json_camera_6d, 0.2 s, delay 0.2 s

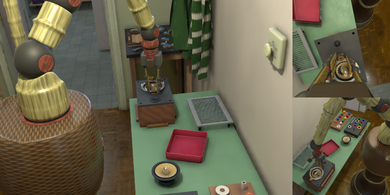R 34 -46 1670, 7 86 50, -99 -2 17, 34. Base. Camera 956, -7 -86 -50
{"arm": {"position": [0.034, -0.046, 1.670], "rotation": [-0.156, 0.505, -0.849, -0.985, -0.017, 0.171], "gripper": 0.034}, "base": [0.000, 0.000, 0.000]}

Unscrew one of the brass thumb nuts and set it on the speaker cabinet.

{"arm": {"position": [0.034, -0.042, 1.670], "rotation": [-0.447, 0.475, -0.758, -0.892, -0.171, 0.419], "gripper": 0.000}, "base": [0.000, 0.000, 0.000]}
